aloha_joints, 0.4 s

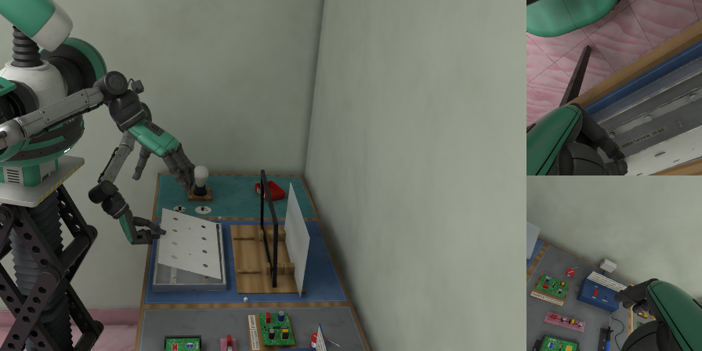R joints 108 72 -87 127 -104 82 -124, 423 -221 471, 0 0 -100, 100 0 0, 96, tips 15 -12 123, 21 106 124, 4 106 125, -13 107 122, -28 104 102. L joints 27 47 -98 122 -21 -81 -58, 288 152 85, 94 27 -20, 13 24 96, 0, tips 16 -41 124, 17 -51 125, 6 -45 63, -10 -43 56, -22 -42 51. Torso joints 421. Base. Camera 779 -1264 1015, -12 89 -43, 98 17 7
[0.467, 0.829, -1.702, 2.121, -0.374, -1.410, -1.019, 0.00, 0.016, -0.041, 0.124, 0.017, -0.051, 0.125, 0.006, -0.045, 0.063, -0.010, -0.043, 0.056, -0.022, -0.042, 0.051, 1.891, 1.251, -1.510, 2.219, -1.806, 1.434, -2.162, 1.00, 0.015, -0.012, 0.123, 0.021, 0.106, 0.124, 0.004, 0.106, 0.125, -0.013, 0.107, 0.122, -0.028, 0.104, 0.102, 0.421, 0.000, 0.000, 0.000]

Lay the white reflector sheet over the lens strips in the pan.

[0.447, 0.811, -1.707, 2.047, -0.408, -1.352, -0.968, 0.00, 0.021, -0.063, 0.115, 0.021, -0.030, 0.115, 0.006, -0.045, 0.063, -0.010, -0.043, 0.056, -0.022, -0.042, 0.050, 1.891, 1.251, -1.510, 2.219, -1.807, 1.435, -2.162, 1.00, 0.015, -0.012, 0.123, 0.021, 0.106, 0.124, 0.004, 0.106, 0.125, -0.013, 0.107, 0.122, -0.028, 0.104, 0.102, 0.421, 0.000, 0.000, 0.000]
